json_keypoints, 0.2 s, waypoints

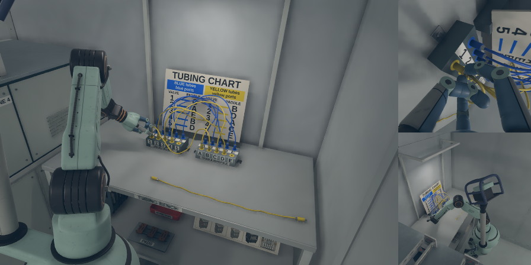R 561 93 74, 46 -62 -64, 14 -66 74, 19, tips 0 28 100, 11 2 142, -13 2 142. Base. Camera -447 -423 712, 84 22 -49, 28 -96 4
{"arm": {"points": [505.7, 167.6, 150.7, 558.1, 106.2, 59.8, 563.5, 80.4, 88.7], "thumb": [0.0, 28.0, 100.3], "index": [10.8, 2.4, 142.1], "middle": [-13.4, 1.9, 141.9]}, "base": [0.0, 0.0, 0.000]}

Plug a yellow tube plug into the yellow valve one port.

{"arm": {"points": [505.5, 167.5, 150.4, 557.2, 109.3, 55.9, 564.0, 77.1, 92.1], "thumb": [0.0, 27.9, 99.8], "index": [18.8, 7.4, 142.1], "middle": [-21.4, 6.9, 140.9]}, "base": [-0.1, 0.1, 0.000]}
